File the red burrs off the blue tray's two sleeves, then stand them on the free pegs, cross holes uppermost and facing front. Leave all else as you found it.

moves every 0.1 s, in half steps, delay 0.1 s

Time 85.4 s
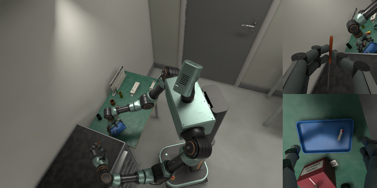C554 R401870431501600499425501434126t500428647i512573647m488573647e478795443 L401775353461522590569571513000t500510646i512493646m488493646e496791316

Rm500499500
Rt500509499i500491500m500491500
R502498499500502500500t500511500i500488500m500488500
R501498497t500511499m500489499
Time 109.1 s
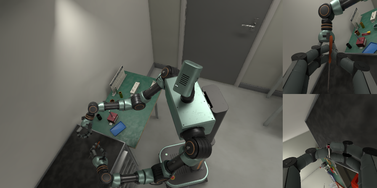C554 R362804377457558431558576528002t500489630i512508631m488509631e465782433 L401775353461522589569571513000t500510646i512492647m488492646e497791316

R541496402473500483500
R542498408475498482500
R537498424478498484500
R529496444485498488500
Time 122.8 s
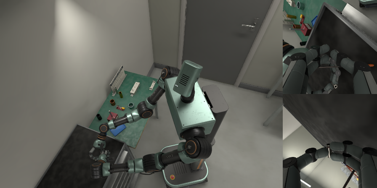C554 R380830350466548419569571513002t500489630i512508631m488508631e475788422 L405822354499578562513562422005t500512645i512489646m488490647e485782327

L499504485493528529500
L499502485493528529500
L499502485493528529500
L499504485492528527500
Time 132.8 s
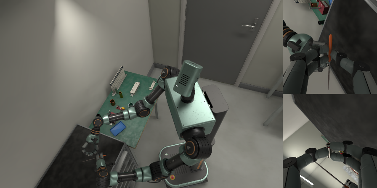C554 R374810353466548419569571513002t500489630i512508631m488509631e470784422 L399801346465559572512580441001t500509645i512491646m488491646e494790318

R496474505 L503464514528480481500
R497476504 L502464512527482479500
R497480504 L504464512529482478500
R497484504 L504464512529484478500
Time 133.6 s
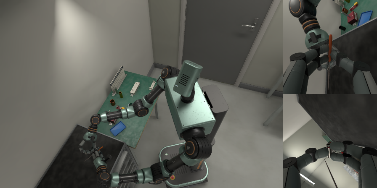C554 R372804353466548419570571513002t500489630i512508631m488509631e468783423 L399786351462538584550585484001t500509645i512491646m488491646e495790316

L506462508528488476500
L506462508530490475500
L509466509528492476500
L508470507523494479500
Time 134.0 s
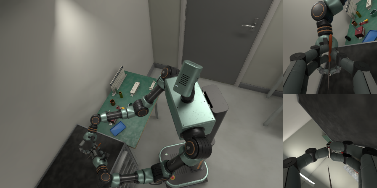C554 R372804353466548419569571513002t500489630i512508631m488509631e468783423 L400778353461527588565576506001t500509645i512491646m488491646e496791316

L506476503517496484500
L504486503510498493500
L504494503504500498500
hold
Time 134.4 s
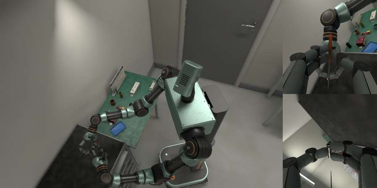C554 R372804353466548419569571513002t500489630i512508631m488509631e468783423 L400775353461522589570571513001t500509645i512491646m488491646e496791315

hold
hold
L494502519t500487494i500509497m500509497
L487506539498498501500t500485493i500511496m500511496
L481510558
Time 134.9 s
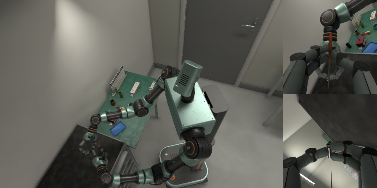C554 R372804353466548419569571513002t500489630i512508631m488509631e468783423 L400776355461522590570571512001t500509645i512491646m488491646e495791319

L476512567498496501500
L479510563
L483508550496498502500
L493504526
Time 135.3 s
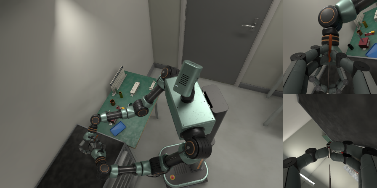C554 R372804354466548419570571513002t500489630i512508631m488509631e468783423 L394779368460523589569571513000t500509645i512491646m488491647e493790329

L499500507
hold
hold
hold
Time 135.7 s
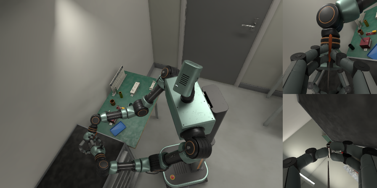C554 R372804353466548419569571513002t500489630i512508631m488509631e468783423 L393779370459524588569572513000t500509645i512491646m488491647e493789330

hold
L502502499
L498506496
L496508493
L494508492
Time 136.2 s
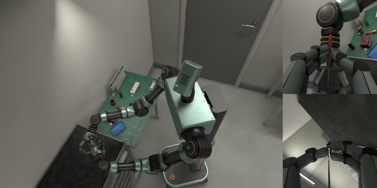C554 R372804354466548419570571513002t500489630i512508631m488509631e468783423 L393780369459524588569572512000t500509645i512491646m488491647e492789329

L494510492
L495510494
L495506496
L498504496
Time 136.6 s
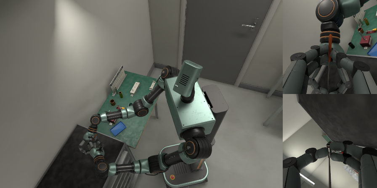C554 R372804353466548419570571513002t500489630i512508631m488509631e468783423 L391783368459524588569572512000t500509645i512491646m488491647e491788327

L499502498
L499502498
hold
L500500500
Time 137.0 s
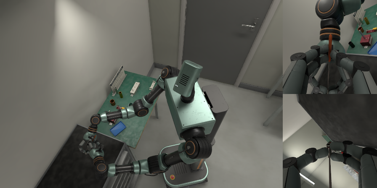C554 R372804353466548419569571513002t500489630i512508631m488509631e468783423 L390783367459524588569572513000t500509645i512491646m488491647e491788327

L500500500
L502500499
L502500499
hold
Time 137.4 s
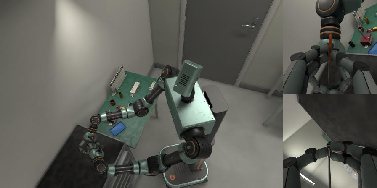C554 R372804353466548419570571513002t500489630i512508631m488509631e468783423 L390784367459524588569572512000t500509645i512491646m488491647e491788327

hold
hold
L501496502
L497492504
L496492505
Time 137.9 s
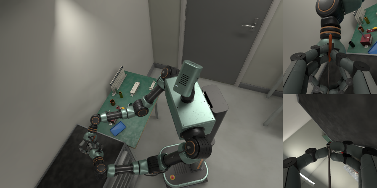C554 R372804353466548419569571513002t500489630i512508631m488509631e468783423 L389784367459524588569572512000t500509645i512491646m488492647e490787327

L497492504
L501494502
L504494498
hold
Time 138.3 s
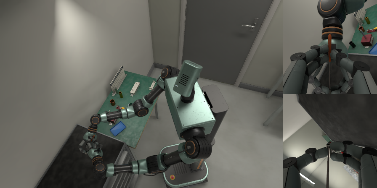C554 R372804353466548419569571513002t500489630i512508631m488509631e468783423 L389783367459524588569572513000t500509645i512491647m488492647e490787327

L505496497i500512495
hold
L504498498
L506502499
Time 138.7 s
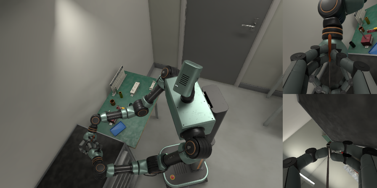C554 R372804353466548419569571513002t500489630i512508631m488509631e468783423 L389783366459524588569571513000t500509645i512491647m488492647e490787326

L511508499
L514510501
L514508504
L510504506
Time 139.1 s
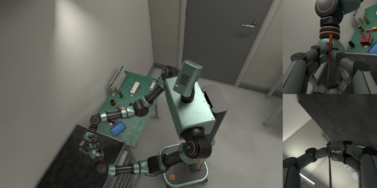C554 R372804353466548419570571513002t500489630i512508631m488509631e468783423 L391785366459524588569572513000t500509645i512492646m488491647e492789327

hold
L502498504m500512494
L502498504
L502498504
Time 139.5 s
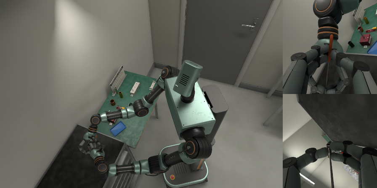C554 R372804353466548419570571513002t500489630i512508631m488509631e468783423 L391785367459524588569572512000t500509645i512492646m488491647e492789327

L499498503
L496496502
L496490500
L496490497
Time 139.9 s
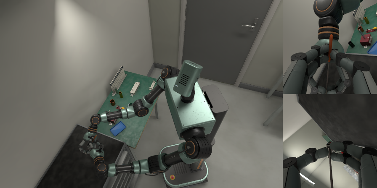C554 R372804353466548419569571513002t500489630i512508631m488509631e468783423 L390784367459524588569572512000t500509645i512492646m488491646e491788327

L502492495
hold
L504496498
hold
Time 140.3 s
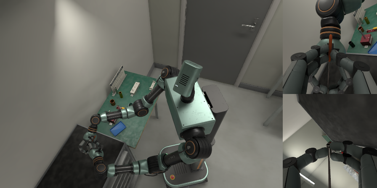C554 R372804353466548419569571513002t500489630i512508631m488509631e468783423 L390784367459524588569572513000t500509645i512492646m488492646e491788327

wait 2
L505498502
hold
L509494504
L510490506
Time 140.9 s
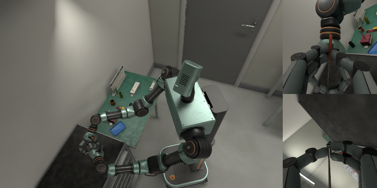C554 R372804353466548419569571513002t500489630i512508631m488509631e468783423 L390784367459524588569572513000t500509645i512492646m488491646e491788327

L514486509
L516484509
L516484509
L513486507
